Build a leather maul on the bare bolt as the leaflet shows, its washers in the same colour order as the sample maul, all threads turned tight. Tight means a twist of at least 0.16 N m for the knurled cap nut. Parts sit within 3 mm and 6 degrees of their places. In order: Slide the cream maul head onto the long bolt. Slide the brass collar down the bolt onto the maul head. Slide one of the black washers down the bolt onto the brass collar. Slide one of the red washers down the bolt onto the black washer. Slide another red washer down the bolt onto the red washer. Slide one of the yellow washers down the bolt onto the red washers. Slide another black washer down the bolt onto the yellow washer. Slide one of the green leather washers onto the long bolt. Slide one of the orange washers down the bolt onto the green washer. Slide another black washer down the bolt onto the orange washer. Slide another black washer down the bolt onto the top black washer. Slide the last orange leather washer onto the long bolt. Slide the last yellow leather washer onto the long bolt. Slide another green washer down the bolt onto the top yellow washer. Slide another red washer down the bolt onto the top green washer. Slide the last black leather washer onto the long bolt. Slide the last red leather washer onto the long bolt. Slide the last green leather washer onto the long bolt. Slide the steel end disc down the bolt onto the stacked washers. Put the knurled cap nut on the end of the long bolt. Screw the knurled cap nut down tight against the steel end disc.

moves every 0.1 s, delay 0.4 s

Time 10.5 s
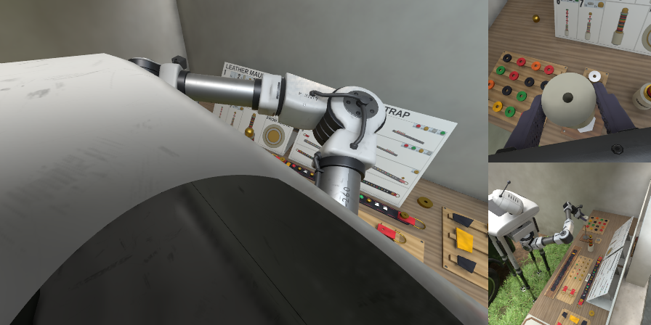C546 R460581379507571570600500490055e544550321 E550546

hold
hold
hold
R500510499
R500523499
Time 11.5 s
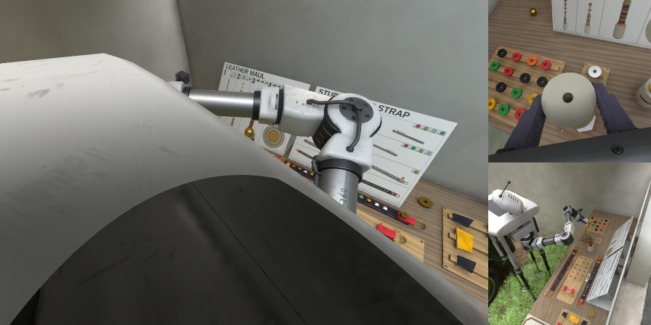C546 R460594379507571570599500490055e545555322 E550546

R500549499
R500539499
R500528499
R500516499
R500508500500500500517
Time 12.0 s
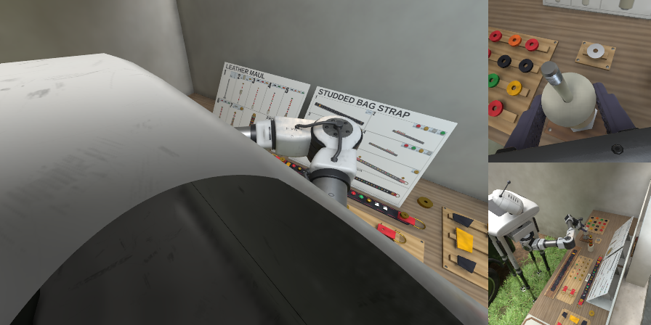C546 R460624379507571570599500490055e545568325 E550546

R500503500
R500502500
hold
hold
hold
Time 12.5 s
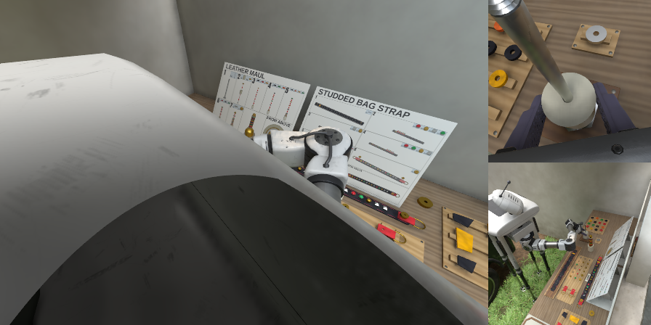C546 R460630379507571570599500490055e544573326 E550546

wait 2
R499492488
R498484476
R498477467
R501474464499500500482
R515471470
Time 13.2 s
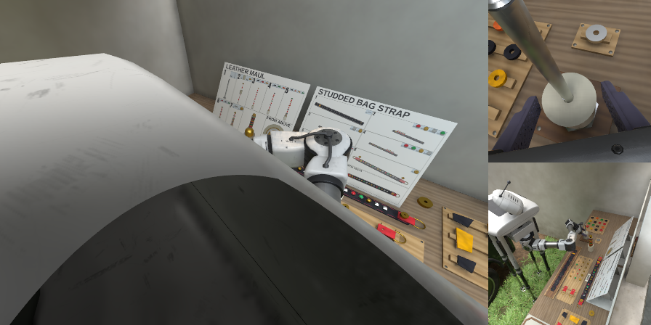C546 R460629377507571570599500490072e545573326 E550546

R531470479499500500500
R543471487498499500500e545481474
R549474493497499500500
R554479495497499500500
R556485495
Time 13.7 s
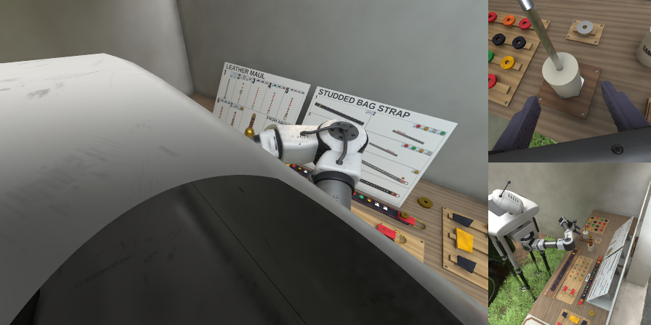C546 R466615361506571570600500490059e552565322 E550546

R557490495498499500500
R557492495497499500500
R557494495497499500500
R557496495497499500500
R557497495
